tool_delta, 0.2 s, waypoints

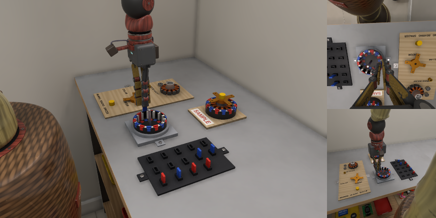R -62 391 711, 1 100 -1, -42 2 91, 4. Camera 471, 0 51 86, 100 1 0

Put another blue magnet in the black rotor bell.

R500500502500500500496
